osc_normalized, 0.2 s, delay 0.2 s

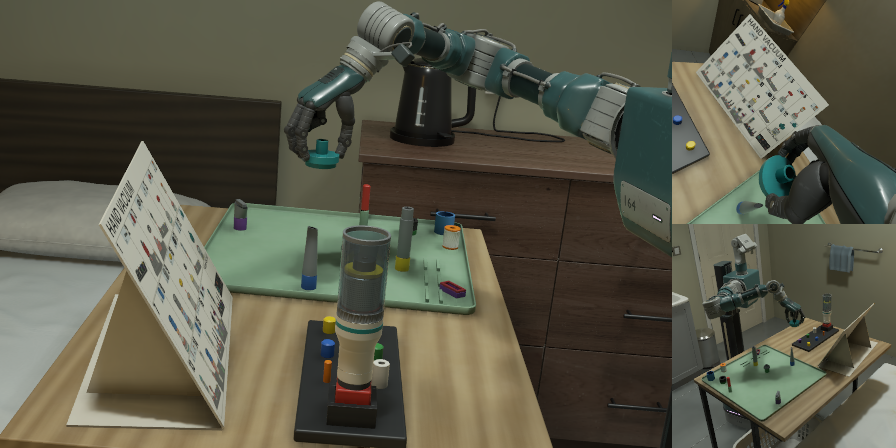R 535 -253 260, 0 0 -100, 98 19 0, 48, tips 15 15 124, 24 78 125, 6 78 125, -10 42 56, -22 42 51. Base. Camera 880 1192 615, -24 -92 -31, -97 23 7

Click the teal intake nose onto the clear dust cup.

[0.027, 0.284, 0.086, -0.001, 0.002, 0.024, 0.31, 0.000, 0.000, 0.000, 0.000, 0.000, 0.000, 0.000, 0.000, 0.000, 0.000, 0.000, 0.000, 0.000, 0.000, 0.000, 0.000, 0.000, 0.000]
